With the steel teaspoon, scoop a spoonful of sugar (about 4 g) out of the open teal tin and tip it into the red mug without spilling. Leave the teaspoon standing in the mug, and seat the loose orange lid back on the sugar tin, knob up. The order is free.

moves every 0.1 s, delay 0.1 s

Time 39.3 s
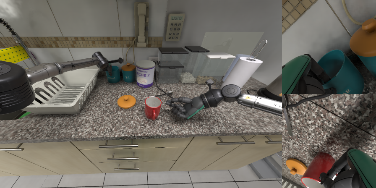C539 R532577325402500520500600501000t528548618i517547624m506544569r490541561l479540555e626538245 L444580406494596529520529407000t515463624i517450625m506456571r490460563l479461556e421529290

Lm500500497r500500497
Lt502488496i502511496m500500497r500500497l500500498
Rt497496501i495506501 Lm500500497r500499497l500500498
Rt497493502i495514503
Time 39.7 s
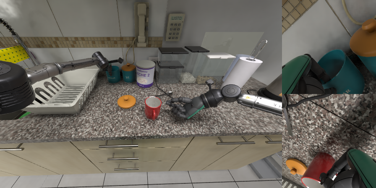C539 R532577325402500520500600501000t528548618i517547624m506544569r490541561l479540555e626538245 L444580406495596529520529407000t515463624i517449625m506456568r490460560l479460554e421529290

Rt497474507i494528505m500500501r500500501 Li501510496m500500497r500499498l500499498
Rt492453506i494541501m500499503r500500502l500499501
Rt493448501i495545495m500499504r500498503l500499502
Rt494463497m500499503r500498503l500499504 Lm500499498r499499499l500499499
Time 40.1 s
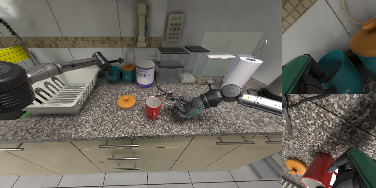C539 R532577325402500520500600501036t522512626i512584628m506543571r490541562l479540556e626538245 L444580406494596529520529407000t515463624i517449625m506456564r490459557l478459552e421529290

Rt497483496i498517494m500500502r500499503l500499503
Rt498495498i501507498m500501502l500500502
Ri502504499r500501501 Lt503487496r500498499
Rt499501501i503502500
